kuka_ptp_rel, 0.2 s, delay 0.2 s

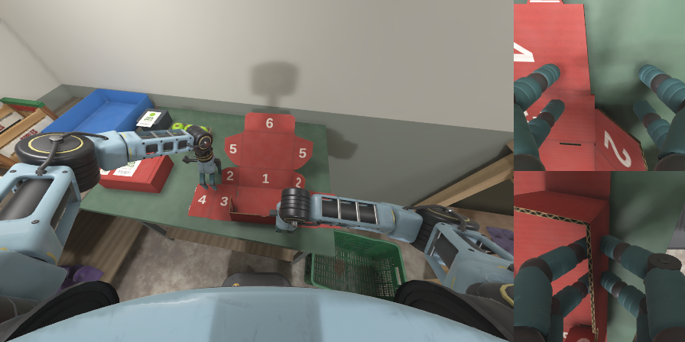R joints 41 39 -79 128 -144 95 88, 325 -92 59, 19 -2 -98, -98 9 -19, 0, tips 19 -7 130, 19 7 130, -19 7 130, -19 -6 130. L joints 81 31 -113 73 -86 65 37, 512 183 28, -8 -1 -100, 99 -10 -8, 66, tips 18 41 131, 19 -41 131, -19 -42 131, -19 41 131. Torso joints 770. Base. Head 0 55. Camera 125 0 640, 57 0 -82, 0 -100 0

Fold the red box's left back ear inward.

L: PTP_REL {A1 -0.03, A2 -0.06, A3 0.03, A4 -0.10, A5 0.01, A6 0.03, A7 -0.04}
L: GRIP(65.7)
